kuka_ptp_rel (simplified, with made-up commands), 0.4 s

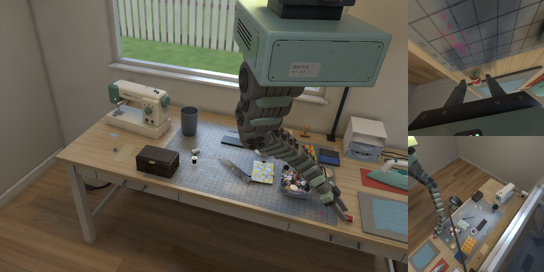R joints -8 12 22 -2 -16 -15 -74, 324 -506 34, -34 -63 -69, 88 -47 -1, 53. Torso joints 535. Base. Camera -604 235 1060, 83 -9 -55, -8 -100 4

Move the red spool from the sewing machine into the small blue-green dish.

PTP_REL {A1 9.28, A2 -1.36, A3 -3.83, A4 3.61, A5 -3.71, A6 -2.26, A7 0.47}
